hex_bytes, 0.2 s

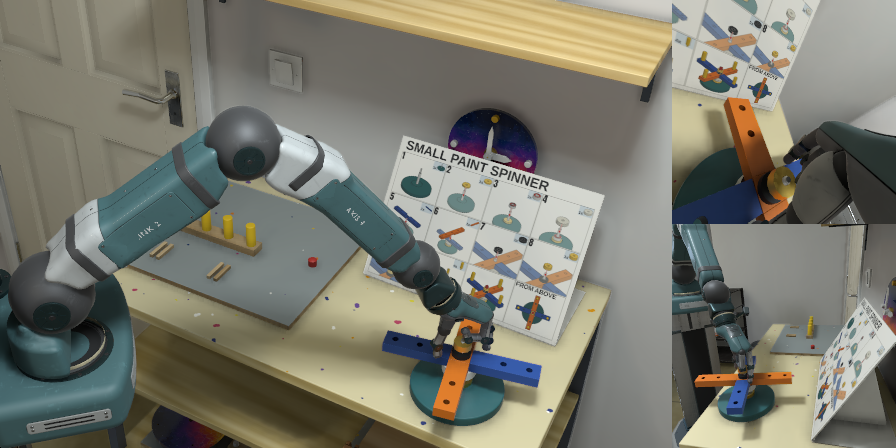R 238 1028 1099, -3 100 -2, 96 3 26, 50, tips 16 2 124, 15 92 125, 7 43 72. Camera 1135, 1 57 82, 100 -2 0

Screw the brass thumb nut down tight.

8008008008008008007817EE7FD80380080080080080C812
